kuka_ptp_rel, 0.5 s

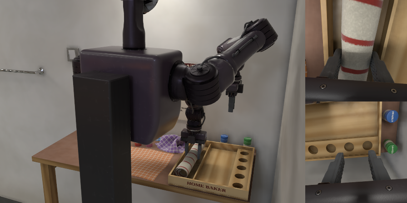R joints 119 21 -128 76 -70 32 43, 584 -171 262, 0 0 -100, 98 18 0, 40. L joints 92 -4 -124 78 -56 9 4, 454 -46 45, -1 0 -100, 17 -98 0, 46. Torso joints 831. Base. Camera -709 -536 672, 82 50 -28, 52 -85 0

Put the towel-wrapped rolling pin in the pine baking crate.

L: PTP_REL {A1 -1.02, A2 -0.04, A3 -0.62, A4 -0.69, A5 0.64, A6 -0.52, A7 -0.44}
L: GRIP(38.3)
